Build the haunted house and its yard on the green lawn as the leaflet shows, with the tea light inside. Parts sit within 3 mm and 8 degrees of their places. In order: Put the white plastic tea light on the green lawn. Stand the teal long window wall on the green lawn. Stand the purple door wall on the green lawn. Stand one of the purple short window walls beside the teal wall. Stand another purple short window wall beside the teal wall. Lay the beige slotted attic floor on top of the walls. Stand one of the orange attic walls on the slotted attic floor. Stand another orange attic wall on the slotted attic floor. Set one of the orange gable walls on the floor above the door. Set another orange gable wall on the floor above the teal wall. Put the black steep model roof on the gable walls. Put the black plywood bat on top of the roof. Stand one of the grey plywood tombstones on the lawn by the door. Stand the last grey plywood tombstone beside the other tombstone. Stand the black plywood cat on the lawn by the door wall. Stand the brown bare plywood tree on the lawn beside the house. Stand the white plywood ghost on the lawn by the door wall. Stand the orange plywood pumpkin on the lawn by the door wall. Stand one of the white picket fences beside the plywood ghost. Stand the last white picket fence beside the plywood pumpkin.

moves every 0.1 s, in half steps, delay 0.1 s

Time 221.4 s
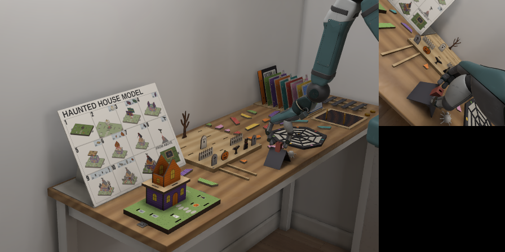C521 R583688711500600500416500554033t515523624i521572625m504571626e629550686

hold
hold
Rt500505500i500495500m500495500
hold
Ri500495500m500494500
Rt500503500i500495500m500494500
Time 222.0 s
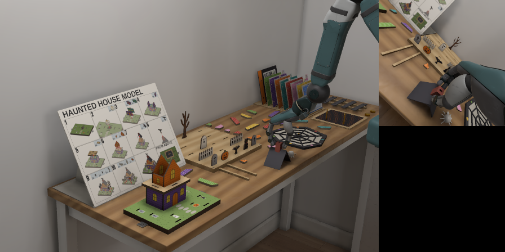C521 R583688711500600500416500554025t515527624i521567625m504567626e628550686

Rt500503500i500495500m500494500
Ri500495500m500494500
Rt500503501i500495500m500494500
Rt500504500i500494500m500499499
Rt500499500i500494500m500500499
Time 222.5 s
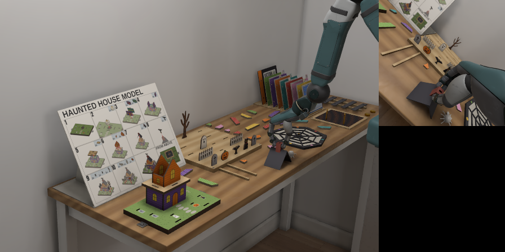C521 R583688711500600500416500554015t515529625i521560626m504559626e628550686

Rt500504499i499498499m500497499
Rt500510498i499495498m500495499
Rt501516496i499493497m500494499
Ri500492497m500495498
Rt501516496i500491497m500493498
R500490500m500493497
